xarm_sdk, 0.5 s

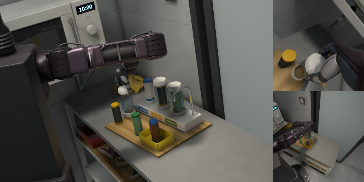R 443 -302 145, 0 0 -100, 79 61 0, 50, tips 13 8 104, 18 71 105, 4 70 105, -11 65 102, -24 67 92. Base. Camera -1150 -491 845, 91 8 -41, 0 -98 -18
arm.set_servo_cartesian([442.9, -302.2, 145.2, -179.8, 0.1, 127.4])
arm.set_gripper_position(532)
arm.move_thumb(12.7, 7.5, 104.4)
arm.move_index(18.1, 71.0, 104.9)
arm.move_middle(3.5, 70.2, 105.1)
arm.move_ring(-10.8, 65.2, 102.1)
arm.move_little(-23.5, 66.5, 92.1)
base.move(0.0, 0.0, 0.0)

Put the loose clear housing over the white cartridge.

arm.set_servo_cartesian([444.0, -307.8, 268.3, -179.9, 0.1, 129.9])
arm.set_gripper_position(379)
arm.move_thumb(13.4, 21.3, 102.9)
arm.move_index(17.8, 62.0, 104.3)
arm.move_middle(3.6, 64.5, 104.3)
arm.move_ring(-10.8, 64.8, 102.1)
arm.move_little(-23.5, 67.1, 92.1)
base.move(-0.1, 0.0, 0.0)
